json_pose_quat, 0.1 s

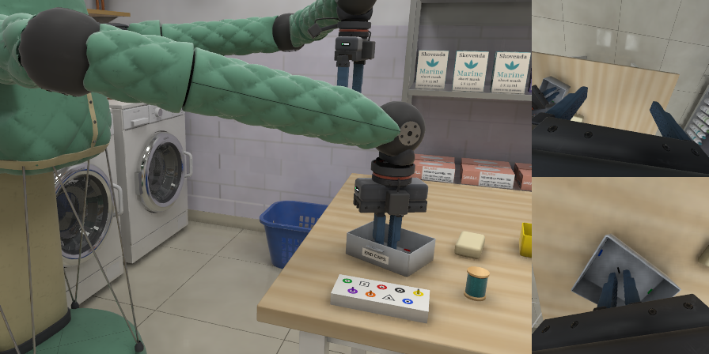R 1000 -135 816, 0 0 -100, 87 48 0, 12. L 853 125 1046, 0 0 -100, 0 100 0, 110. Camera 1122 -904 1157, -40 87 -28, 91 42 1
{"right": {"position": [1.000, -0.135, 0.816], "rotation": [0.001, -0.508, -0.861, 0.001], "gripper": 0.012}, "left": {"position": [0.853, 0.125, 1.046], "rotation": [0.001, 0.000, -1.000, 0.000], "gripper": 0.110}}

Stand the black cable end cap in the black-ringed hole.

{"right": {"rotation": [0.000, -0.508, -0.861, 0.001], "gripper": 0.011}, "left": {"position": [0.853, 0.126, 1.046], "rotation": [0.000, 0.000, -1.000, -0.001]}}
